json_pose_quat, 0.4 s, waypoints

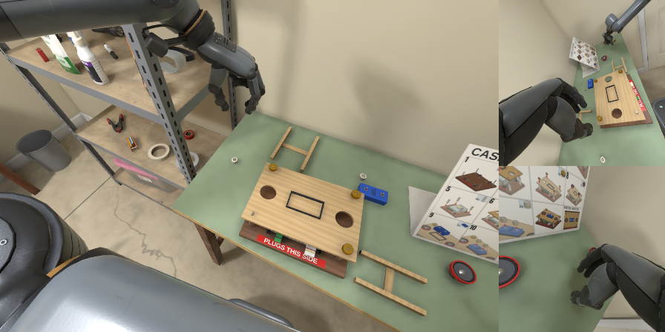R 331 -560 897, -1 0 -100, 38 -93 -1, 39, tips 16 19 123, 26 75 125, 6 75 125, -13 40 66. L 470 178 1198, 0 0 -100, -34 94 0, 32, tips 17 -22 123, 26 -71 125, 6 -71 125, -13 -40 66. Base. Camera 120 25 1493, 56 20 -80, 34 -94 0
{"right": {"position": [0.331, -0.560, 0.897], "rotation": [0.003, -0.981, -0.192, 0.004], "gripper": 0.039, "thumb": [0.016, 0.019, 0.123], "index": [0.026, 0.075, 0.125], "middle": [0.006, 0.075, 0.125], "ring": [-0.013, 0.040, 0.066]}, "left": {"position": [0.470, 0.178, 1.198], "rotation": [0.002, 0.172, -0.985, -0.001], "gripper": 0.032, "thumb": [0.017, -0.022, 0.123], "index": [0.026, -0.071, 0.125], "middle": [0.006, -0.071, 0.125], "ring": [-0.013, -0.040, 0.066]}, "base": [0.000, 0.000, 0.000]}

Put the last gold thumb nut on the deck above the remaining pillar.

{"right": {"position": [0.283, -0.646, 0.885], "rotation": [-0.002, -0.994, -0.107, 0.007], "index": [0.026, 0.075, 0.124], "middle": [0.006, 0.074, 0.125]}, "left": {"middle": [0.006, -0.071, 0.124]}}
